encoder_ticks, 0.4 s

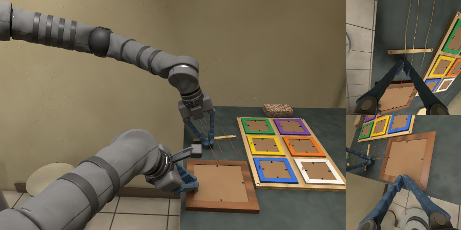R joints 64 37 -85 97 -147 53 -132, 633 -69 33, 51 39 -76, 24 -92 -32, 0. L joints 70 21 -80 66 -144 83 -68, 713 121 26, 33 -4 -94, 95 -2 33, 0. Camera 561 -569 538, 5 86 -51, 100 -6 -1
2778,2472,1077,3154,380,2654,546,0,2847,2282,1136,2794,414,2987,1270,0

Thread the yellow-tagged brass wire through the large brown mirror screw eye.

2773,2470,1077,3148,380,2649,547,0,2847,2281,1136,2792,415,2986,1269,0
